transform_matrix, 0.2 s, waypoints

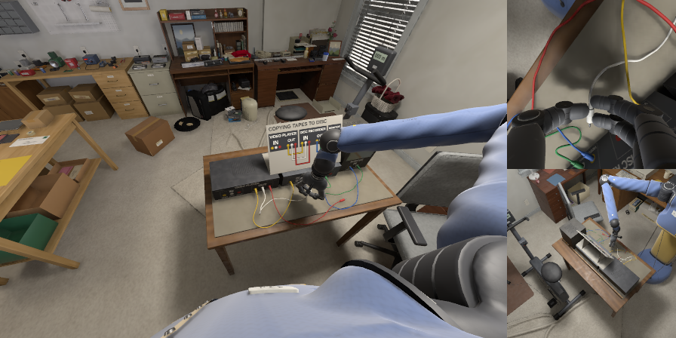R 543 -409 67, 12 -6 -99, 79 61 6, 2, tips 0 -15 159, 15 7 160, -15 12 160. Base. Camera 131 -26 810, 65 -15 -75, -23 -97 0
matrix: -0.599 0.792 0.116 0.543 0.793 0.607 -0.055 -0.409 -0.115 0.059 -0.992 0.067; gripper: 0.002; thumb: 0.000 -0.015 0.159; index: 0.015 0.007 0.160; middle: -0.015 0.012 0.160
base: 0.000 0.000 0.000

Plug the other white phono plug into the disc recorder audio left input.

matrix: -0.767 0.629 0.127 0.549 0.633 0.774 -0.009 -0.404 -0.104 0.074 -0.992 0.065; gripper: 0.000; thumb: 0.000 -0.005 0.154; index: 0.015 -0.001 0.156; middle: -0.015 0.004 0.156
